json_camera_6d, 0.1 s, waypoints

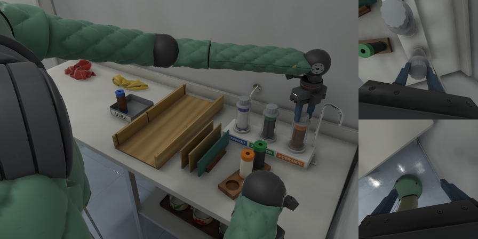R 182 317 702, 5 82 57, 57 45 -69, 110. L 447 -11 1037, 5 81 58, 94 -24 26, 41. Base. Camera 804, -6 -82 -58
{"right": {"position": [0.182, 0.317, 0.702], "rotation": [0.818, -0.366, 0.443, 0.572, 0.447, -0.688], "gripper": 0.110}, "left": {"position": [0.447, -0.011, 1.037], "rotation": [-0.350, -0.527, 0.774, 0.935, -0.245, 0.256], "gripper": 0.041}, "base": [0.000, 0.000, 0.000]}

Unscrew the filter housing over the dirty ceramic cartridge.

{"right": {"position": [0.182, 0.317, 0.702], "rotation": [0.818, -0.367, 0.442, 0.572, 0.446, -0.688], "gripper": 0.110}, "left": {"position": [0.448, -0.010, 1.036], "rotation": [-0.808, -0.299, 0.508, 0.586, -0.491, 0.644], "gripper": 0.054}, "base": [0.000, 0.000, 0.001]}
